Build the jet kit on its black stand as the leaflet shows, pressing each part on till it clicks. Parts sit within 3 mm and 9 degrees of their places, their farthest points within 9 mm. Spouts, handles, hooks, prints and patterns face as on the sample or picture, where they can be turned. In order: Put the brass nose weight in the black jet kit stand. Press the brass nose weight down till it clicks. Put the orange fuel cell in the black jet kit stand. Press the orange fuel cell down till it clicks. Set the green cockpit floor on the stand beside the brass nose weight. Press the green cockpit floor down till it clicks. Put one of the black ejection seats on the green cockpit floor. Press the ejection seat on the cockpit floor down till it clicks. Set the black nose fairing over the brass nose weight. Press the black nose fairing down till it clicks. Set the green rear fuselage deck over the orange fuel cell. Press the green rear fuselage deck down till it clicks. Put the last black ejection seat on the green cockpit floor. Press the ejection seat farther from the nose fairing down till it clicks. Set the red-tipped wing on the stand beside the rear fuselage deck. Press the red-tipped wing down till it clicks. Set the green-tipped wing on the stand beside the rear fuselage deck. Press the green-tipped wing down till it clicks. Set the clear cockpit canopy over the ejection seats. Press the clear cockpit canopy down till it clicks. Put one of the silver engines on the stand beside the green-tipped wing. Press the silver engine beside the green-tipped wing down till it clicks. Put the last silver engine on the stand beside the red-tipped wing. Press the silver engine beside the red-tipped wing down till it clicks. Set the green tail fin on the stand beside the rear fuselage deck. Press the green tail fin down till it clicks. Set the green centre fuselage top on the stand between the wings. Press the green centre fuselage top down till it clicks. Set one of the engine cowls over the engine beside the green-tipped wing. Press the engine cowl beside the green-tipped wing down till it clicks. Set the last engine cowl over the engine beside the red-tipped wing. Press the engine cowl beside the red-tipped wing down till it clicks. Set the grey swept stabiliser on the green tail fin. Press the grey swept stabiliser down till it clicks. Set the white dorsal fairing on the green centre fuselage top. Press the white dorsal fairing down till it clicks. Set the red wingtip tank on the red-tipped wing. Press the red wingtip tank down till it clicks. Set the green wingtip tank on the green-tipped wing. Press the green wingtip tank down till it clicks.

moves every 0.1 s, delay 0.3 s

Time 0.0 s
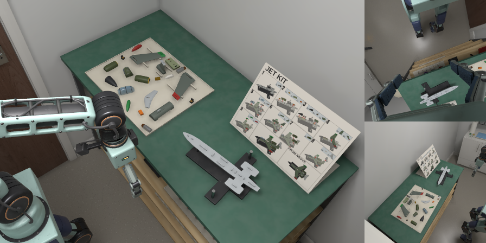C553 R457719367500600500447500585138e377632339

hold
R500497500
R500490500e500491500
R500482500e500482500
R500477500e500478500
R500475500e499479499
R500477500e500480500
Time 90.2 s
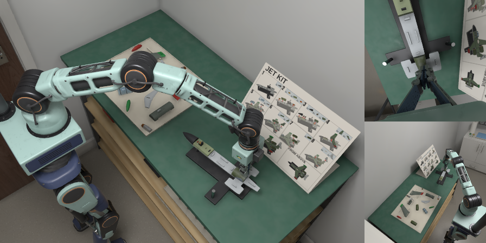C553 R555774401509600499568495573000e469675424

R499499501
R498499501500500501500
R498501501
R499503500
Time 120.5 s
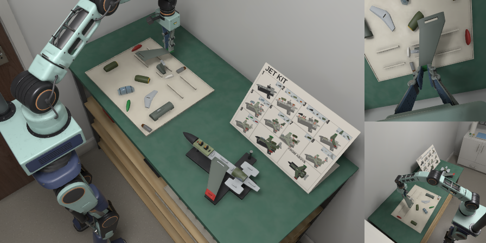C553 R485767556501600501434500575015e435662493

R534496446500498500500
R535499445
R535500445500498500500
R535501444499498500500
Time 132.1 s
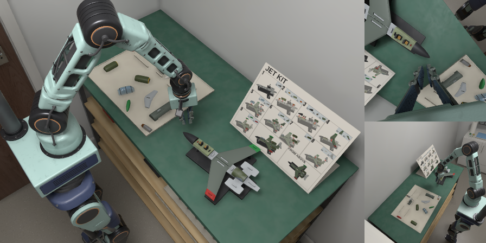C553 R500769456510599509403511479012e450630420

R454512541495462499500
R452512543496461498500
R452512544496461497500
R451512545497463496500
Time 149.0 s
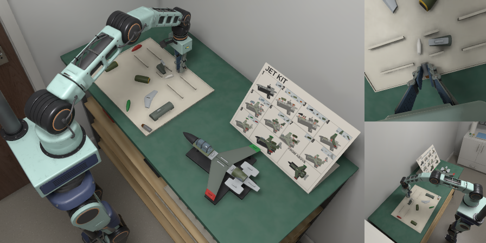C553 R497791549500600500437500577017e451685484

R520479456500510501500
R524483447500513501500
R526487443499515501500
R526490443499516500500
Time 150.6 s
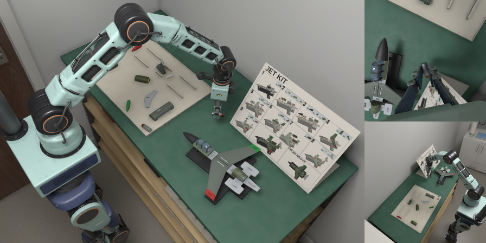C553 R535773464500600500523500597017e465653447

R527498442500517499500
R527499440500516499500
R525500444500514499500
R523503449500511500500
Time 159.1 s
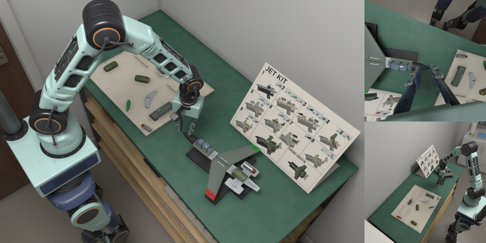C553 R499768443495600504403494524027e452632418

R457513523499462500500
R455516525499463500500
R457520524500467501500
R463523521500473501500
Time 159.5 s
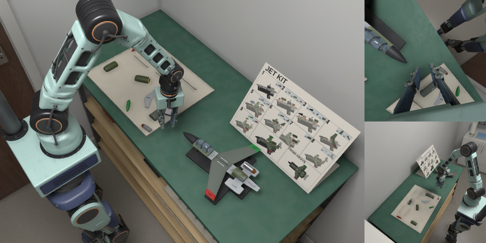C553 R482772453494600498406494466027e449630422

R475522513500482500500
R487518507500489500500
R496510502500495500500
hold
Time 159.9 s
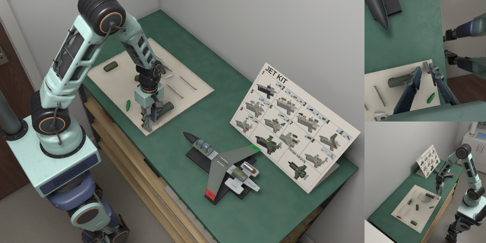C553 R465781463495600495431493428027e449632432

R500500500
hold
hold
R500505500
R500511500
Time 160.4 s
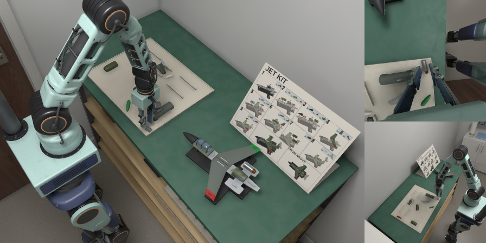C553 R463785464496600494436493423027e451635437

R500515500500499500500
R501515500
R500511500
R500506500
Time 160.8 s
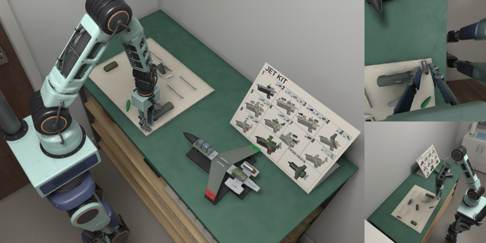C553 R463788464496600494436493423027e452636439

R500503500
hold
hold
hold
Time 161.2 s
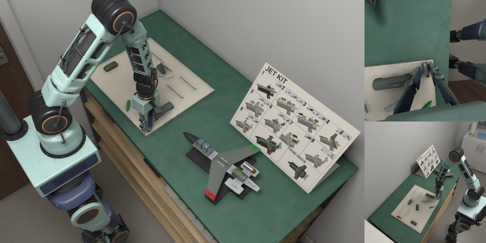C553 R463792464496600494437493423027e454639442

R500500500500500500487
hold
hold
hold
hold
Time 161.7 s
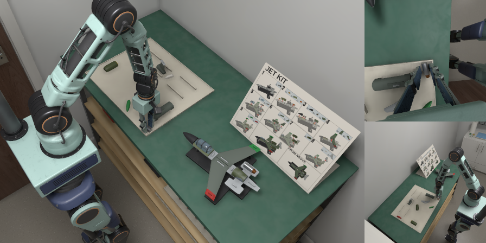C553 R463792464496600495437493423025e454640443

hold
R500498500
R500496500
R500491499
R500484499500503500500
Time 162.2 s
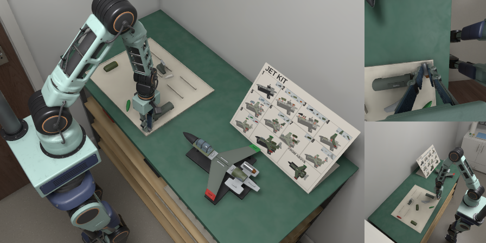C553 R463792464496600494437493423017e454640443

R507476494500510500500
R518469484500521500500
R528469476501530501500
R534476470501536501500
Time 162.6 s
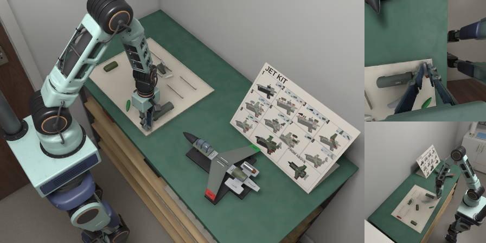C553 R463787463496600495434493425017e452637440

R536484468500538501500
R535489470499538500500
R532492471499538500500
R531495472499539500500
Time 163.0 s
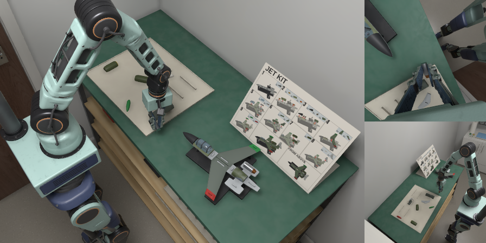C553 R475775452494600498407493463017e448630425

R531496473499538500500
R531497473499539499500
R529498474500538499500
R529498474500538499500
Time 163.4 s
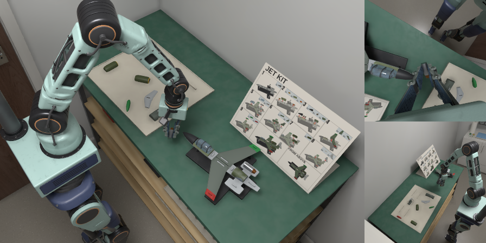C553 R490772440493600501403493521017e450630419

R529498474500538500500
R530499474500539500500
R530499474499538500500
R530499474499539500500
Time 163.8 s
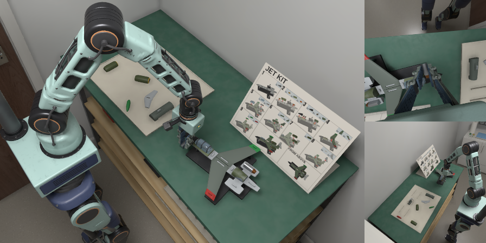C553 R502771428495600505430493571017e453632416

R531499473500538499500
R532500471500539499500
R534500469499539499500
R537501468499538500500
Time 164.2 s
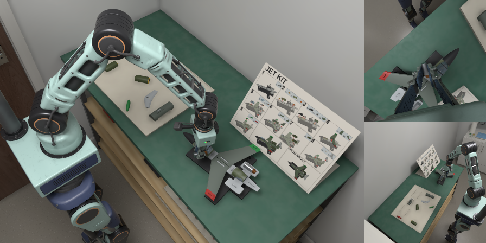C553 R515770417498600507482493598017e458636415

R538502467500536500500
R538505466500533499500
R532507471499526499500
R521508481499516499500
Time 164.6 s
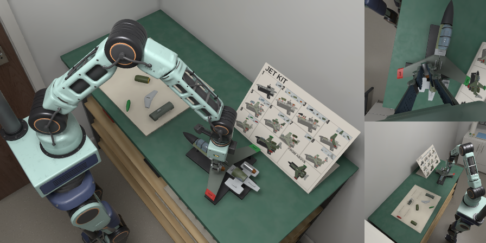C553 R531770404502600507539493592017e465642414

R511507490500508499500
R504503496500503499500
hold
hold
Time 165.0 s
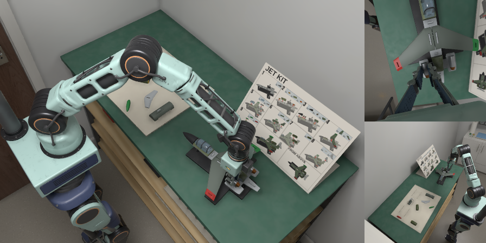C553 R543773393504600505567493574017e473652412

hold
R500500500500500500500
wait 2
R500503500
R500506500
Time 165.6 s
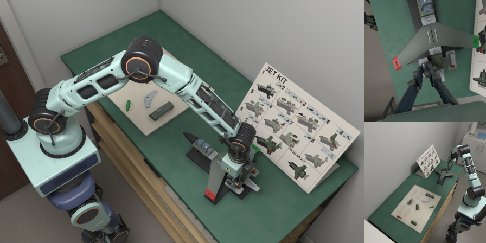C553 R543773392505600505568493573017e474652412

R500509500
R500509500500499500500
R500507500
R500504500
hold
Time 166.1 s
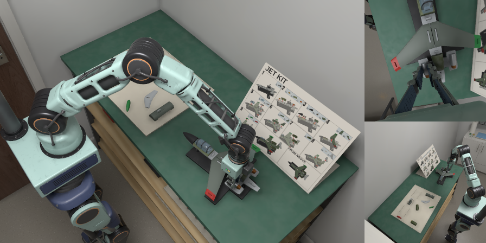C553 R543776392505600505568493573017e474654412

hold
hold
R500500500500500500510
R500500500500500500507
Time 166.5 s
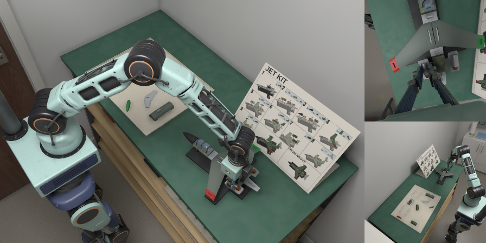C553 R543778392505600505567493574017e475655411

hold
hold
R500499500
R500497500
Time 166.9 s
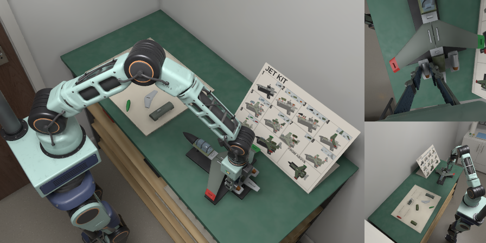C553 R543778392505600505567493574025e475655411

R500493500
R501488500
R504486500499500501500
R508486499
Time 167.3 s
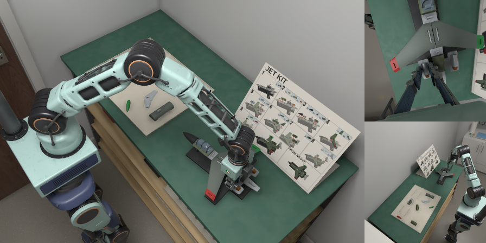C553 R543777392505600505567493574024e475654411

R508493500499500501500
R504504500499500501500
R501508500
R501505500
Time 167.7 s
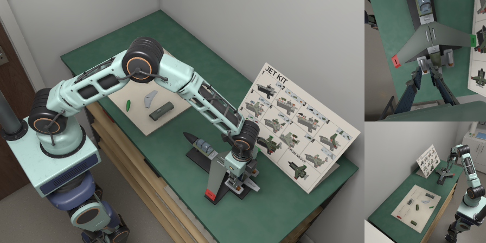C553 R546771392504600504567494574024e474653412

R500501500
hold
hold
hold
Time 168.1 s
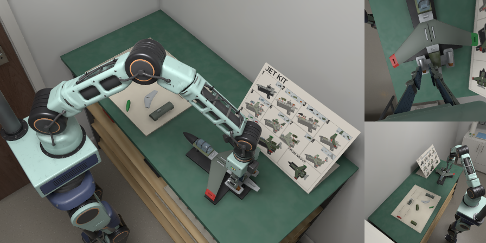C553 R546773392503600503567495574024e475655413

R500501500500500500476
R500502500
R500502500
R500502500
R500503500
R500504500
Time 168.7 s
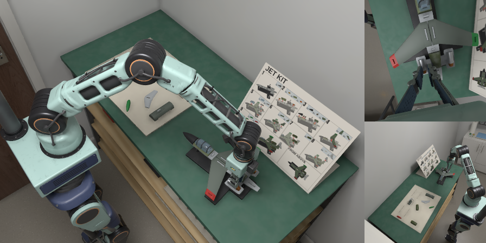C553 R546774392503600503567495574011e475655413

R500506500
R500510500
R500513500
R500519501
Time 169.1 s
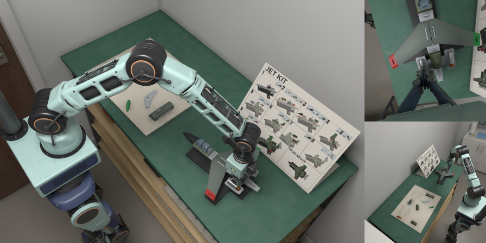C553 R546775392503600503567495574000e476656413

R500522500
R500525500
R500526500
R500525500
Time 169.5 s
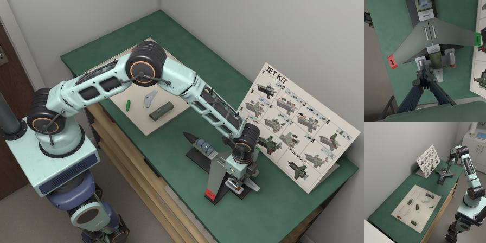C553 R546776392504600503567495574000e477657412

R500518500
R500511500
R500506500
R500502500
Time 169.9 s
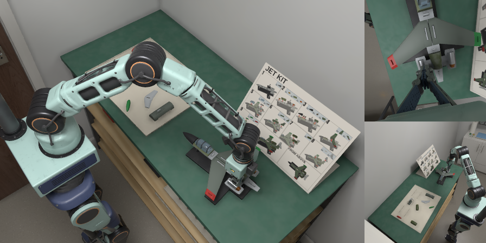C553 R546776392504600503567495574000e477658412

R500501500
hold
hold
R500498500500500500519
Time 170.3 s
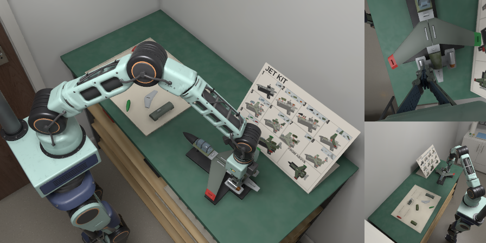C553 R546776392503600503567496574000e476657412

R499494501
R498487506
R494484514500501500500
R486484530
R479487545499502500500
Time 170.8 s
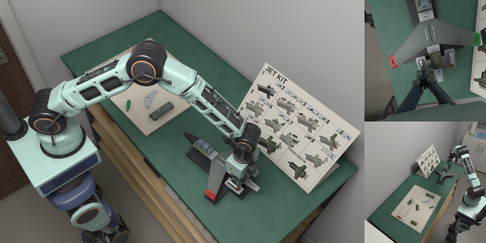C553 R546775392503600503567495574000e476656413

R475491555499503500500
R474495558500503501500
R474497559500503501500
R474499557500503501500
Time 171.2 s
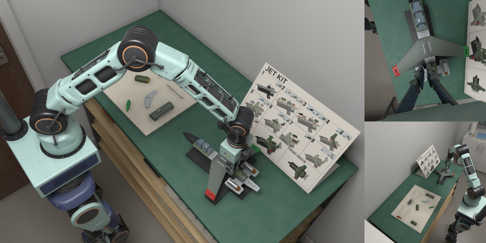C553 R541768405504600503569495573017e469648420

R473500558500503501500
R473500559500504501500
R474501558500504501500
R474502558500504501500
